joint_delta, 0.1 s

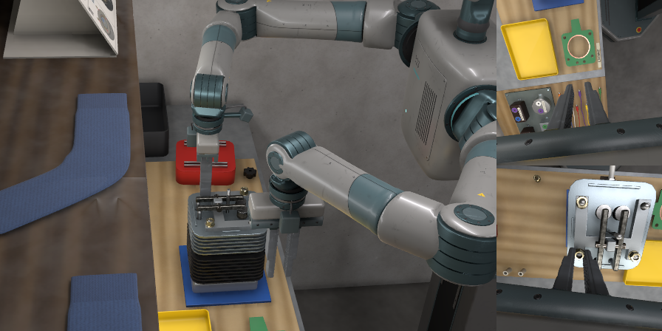R joints 85 23 -91 100 -95 88 -97, 587 -56 238, 0 -1 -100, 10 99 -1, 16. L joints 111 62 -108 122 -82 86 -32, 496 337 340, 0 0 -100, -100 0 0, 22. Torso joints 896. Base. Camera 796 1455 1394, -16 -80 -58, -99 15 6

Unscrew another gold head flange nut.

R506502492502505489110484 B500500500
